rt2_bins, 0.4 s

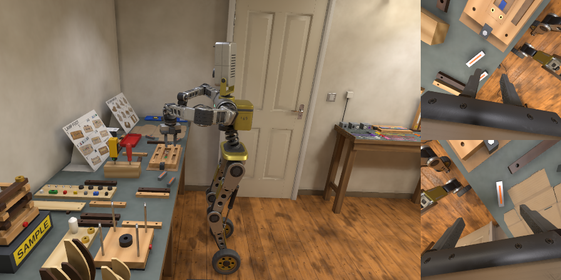R 333 -273 152, 0 0 -100, 93 -37 0, 110. L 371 243 189, 0 0 -100, -94 -34 0, 38. Base. Camera 241 1611 742, -7 -93 -35, -100 5 5

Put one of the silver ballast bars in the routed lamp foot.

0 128 128 128 128 128 128 0 121 181 78 128 128 60 166 128 128 128
